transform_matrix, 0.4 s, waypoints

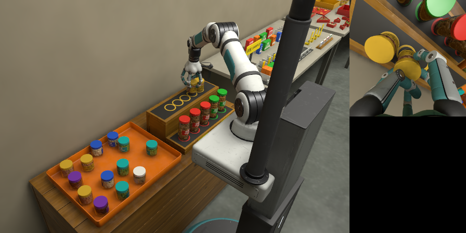R 625 -404 227, 0 0 -100, 32 95 0, 48, tips 0 28 100, 34 -12 148, 21 27 146, -20 27 147, -33 -12 148. Base. Camera -261 839 1141, 50 -62 -61, -76 -65 4
matrix: -0.947 0.322 -0.002 0.625 0.322 0.947 -0.002 -0.404 0.001 -0.002 -1.000 0.227; gripper: 0.048; thumb: 0.000 0.028 0.100; index: 0.034 -0.012 0.148; middle: 0.021 0.027 0.146; ring: -0.020 0.027 0.147; little: -0.033 -0.012 0.148
base: 0.000 0.000 0.000

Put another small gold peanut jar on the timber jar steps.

matrix: -0.935 0.355 -0.003 0.626 0.355 0.935 -0.001 -0.406 0.003 -0.002 -1.000 0.212; gripper: 0.034; index: 0.016 -0.007 0.141; middle: 0.016 0.021 0.145; ring: -0.016 0.023 0.145; little: -0.016 -0.007 0.141
